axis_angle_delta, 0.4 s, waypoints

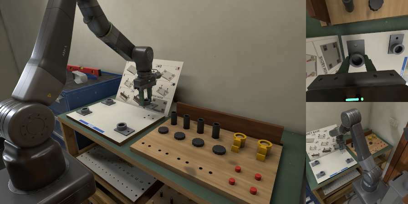R 571 19 102, 0 0 -100, -100 -2 0, 43. Base. Camera -50 -575 443, 69 61 -37, 65 -76 -4

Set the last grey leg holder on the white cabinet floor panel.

position: 0.0 0.0 -4.5; rotation: -0.40 0.92 0.01 0.1; gripper: 3.3
base: 0.0 0.0 0.0
